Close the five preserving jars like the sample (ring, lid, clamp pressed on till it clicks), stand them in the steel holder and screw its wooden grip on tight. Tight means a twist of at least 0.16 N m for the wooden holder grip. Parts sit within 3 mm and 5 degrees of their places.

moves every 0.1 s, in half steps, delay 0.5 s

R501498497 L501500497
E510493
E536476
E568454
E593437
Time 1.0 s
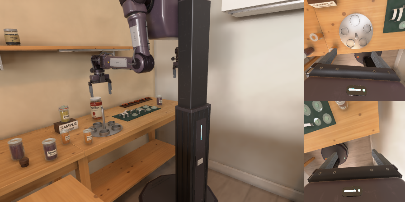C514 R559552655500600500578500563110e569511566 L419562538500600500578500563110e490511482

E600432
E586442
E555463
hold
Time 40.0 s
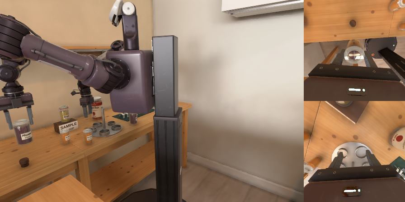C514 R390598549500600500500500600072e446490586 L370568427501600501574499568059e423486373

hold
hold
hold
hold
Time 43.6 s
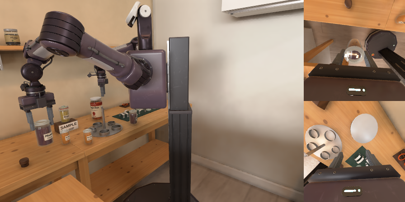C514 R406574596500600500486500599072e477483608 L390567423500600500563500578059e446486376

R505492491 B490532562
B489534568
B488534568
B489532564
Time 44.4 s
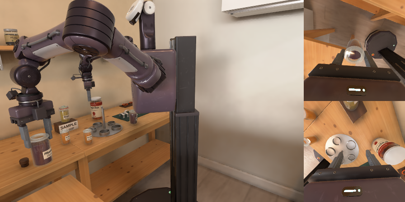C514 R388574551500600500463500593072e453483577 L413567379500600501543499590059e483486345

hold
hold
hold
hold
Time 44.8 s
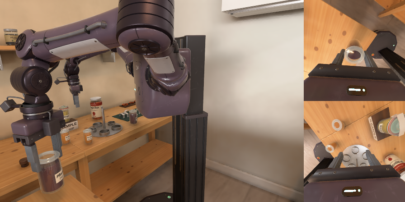C514 R383574519500600500448500586072e443483557 L435567354500600501528499596059e507486332

hold
hold
hold
hold
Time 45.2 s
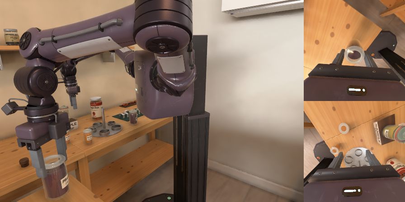C514 R382575518500600500447500585072e442483557 L437567353500600500527500596059e507486332

E496499
E478499
E448497
E415496
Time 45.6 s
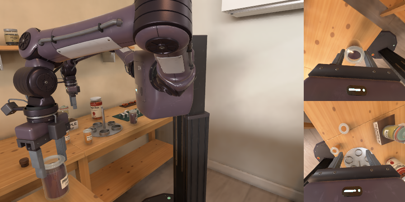C514 R382574517500600500447500585072e442483557 L437567352500600500526500596059e508486332

E387495
E371494
E369494
E382494
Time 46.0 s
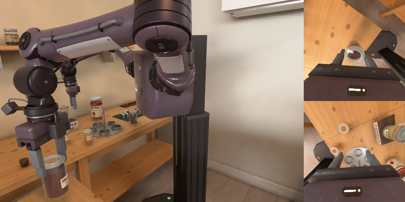C514 R382574517500600500447500585072e442483557 L437567353500600500526500596059e507486332

E409496
E445497
hold
hold
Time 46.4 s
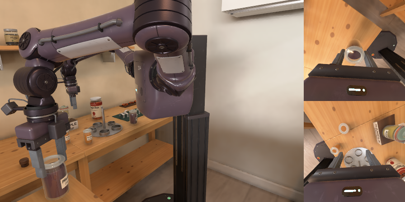C514 R382574517500600500447500585072e442483557 L437567353500600500526500596059e507486332

hold
hold
hold
hold
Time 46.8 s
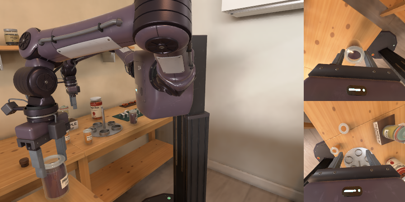C514 R382574517500600500447500585072e442483557 L437567353500600500526500596059e507486332

R496516487
R487534470
R479550458
R472562450
R471566446
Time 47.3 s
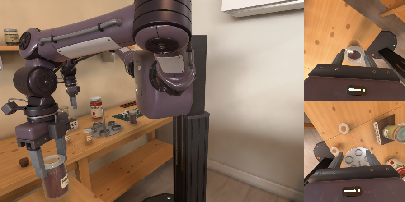C514 R382574517500600500447500585072e442483557 L437567353500600500526500596059e507486332

R473564445
R480554454
R485540465
R492520481
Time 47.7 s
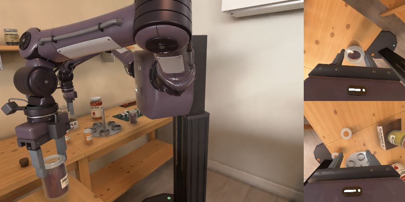C514 R378585509500600500447500585072e433484549 L437567353500600500526500596059e507486332

hold
R501498502
hold
hold
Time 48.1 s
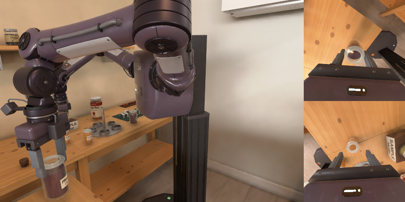C514 R372597498500600500447500585072e424488539 L437567352500600500526500596059e508486332

hold
R502518501
R501538504
R501540504
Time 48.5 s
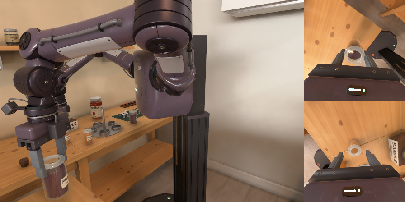C514 R372598498500600500447500585072e423488538 L437567353500600500526500596059e508486332

R501532502
R502522499
R504514499
hold
R502500501
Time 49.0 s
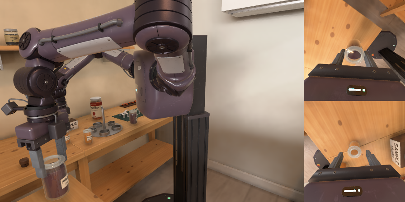C514 R372603498500600500447500585072e421492537 L437567352500600500526500596059e508486332

R502498501500500500466
hold
hold
hold
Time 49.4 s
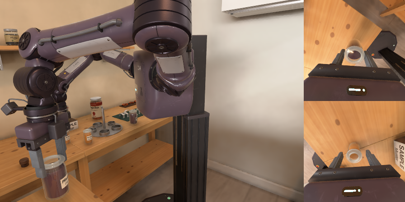C514 R372608498500600500447500585072e420493536 L437567352500600500526500596059e508486332

hold
hold
hold
hold
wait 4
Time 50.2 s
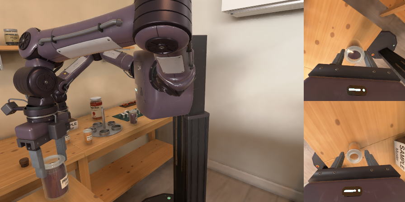C514 R372608498500600500447500585049e420493536 L437567352500600500526500596059e508486332

R501476502 L497498524500502500500
R503452503 L490500549500504500500
R514434512 L481502570500506500500
R530430524 L478502588500508500500
R541428534500502500500 L475502599500508500500e434480537
R549428538 L473504604500508500500e430480544
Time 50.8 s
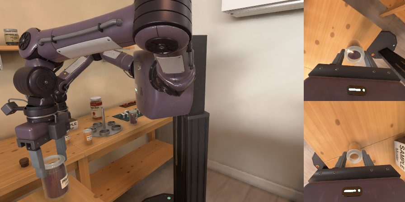C514 R372606498500600500447500585047e421492537 L437567354500600501527499596059e507486332

R552430541 L473504606501508502500e427486549
R552430541501502498500 L473504604501508502500e426490553
R552430541 L472504602500510500500e425494558
R552430541500502500500e561482536 L470504603500510500500e428496565
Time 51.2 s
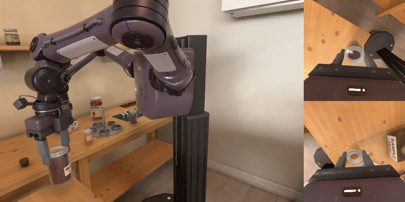C514 R377592502500600500448500585047e429486545 L431568372500600500532500595059e495482338

R551434537500502500500e565466520 L471504605502508501500e433498570
R548436534e563458508 L473504604501508502500e439502575
R540446530502502499500e554458498 L474504602501510502500e442506580
R530460522e542464494 L472504600500510500500e448506584
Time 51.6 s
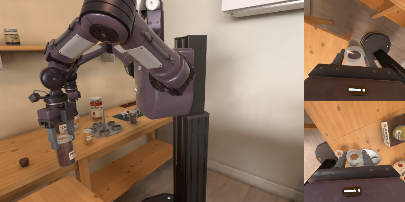C514 R388577511500600500449500586047e442484557 L425570396500600500538500592059e479480349

R519478513e521478492 L473504598502508499500e454508585
L475504591501506502500e463510580
R502496499 L480502573501506502500e473510569
L487500554500506500500e483508553
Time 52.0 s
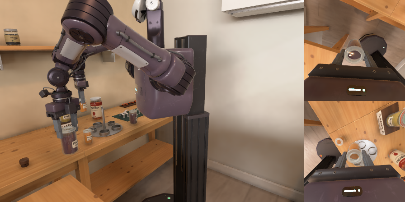C514 R397564519500600500450500586047e457477562 L418572419500600500545500590059e465480366

L495498526e492504529
hold
L503496497
hold
